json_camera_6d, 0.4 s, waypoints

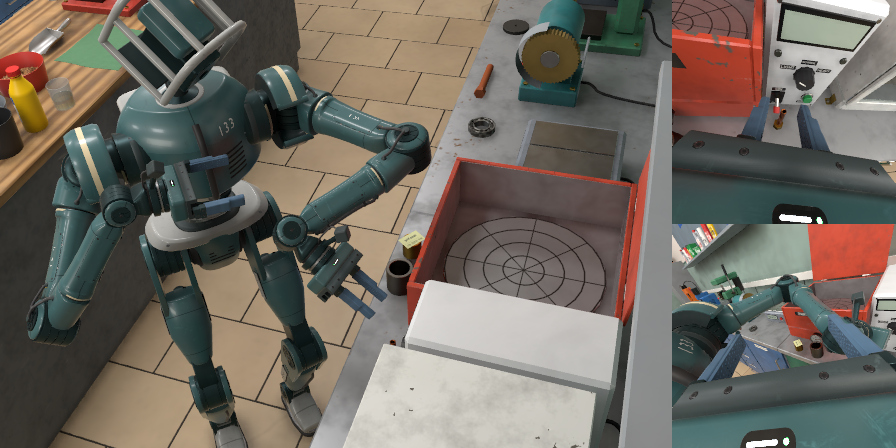R -200 -83 1427, 94 -24 25, 35 67 -66, 110. L 72 151 1435, 77 64 1, -51 62 -60, 38. Camera 1254, -8 -73 -68
{"right": {"position": [-0.200, -0.083, 1.427], "rotation": [0.009, -0.707, -0.707, 0.346, 0.666, -0.661], "gripper": 0.110}, "left": {"position": [0.072, 0.151, 1.435], "rotation": [0.389, -0.452, -0.802, -0.509, 0.620, -0.597], "gripper": 0.038}}

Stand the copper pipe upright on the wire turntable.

{"right": {"position": [-0.201, -0.083, 1.427], "rotation": [0.009, -0.707, -0.707, 0.346, 0.666, -0.661], "gripper": 0.110}, "left": {"position": [0.071, 0.178, 1.443], "rotation": [0.402, -0.454, -0.795, -0.494, 0.623, -0.606], "gripper": 0.038}}
